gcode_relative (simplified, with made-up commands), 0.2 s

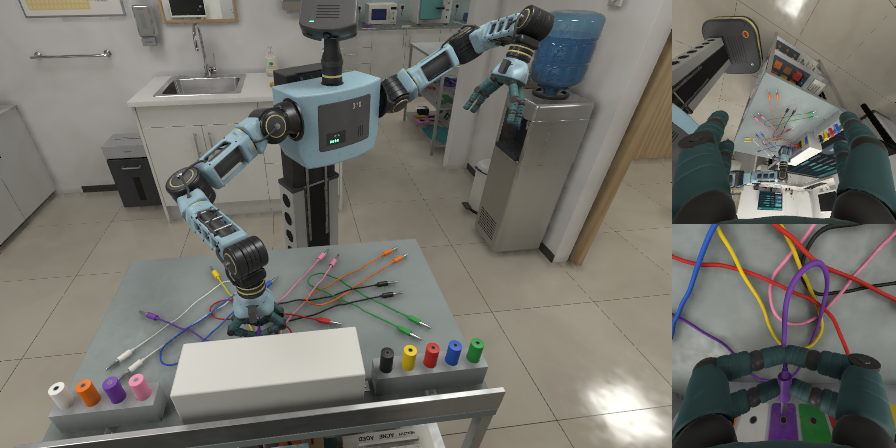R 439 -495 43, 4 -2 -100, 47 88 0, 0, tips 19 -4 107, 19 6 107, -19 11 107, -19 -10 106. L 452 226 406, -1 -40 -91, 100 -3 0, 112, tips 19 66 131, 19 -66 131, -19 -66 131, -19 66 131. Base. Camera 991 -684 734, -66 49 -57, 60 80 -1

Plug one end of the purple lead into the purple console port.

T1 G91 G1 X5.4 Y-3.7 Z0.0 A0.2 B0.0 C0.0 S0.3
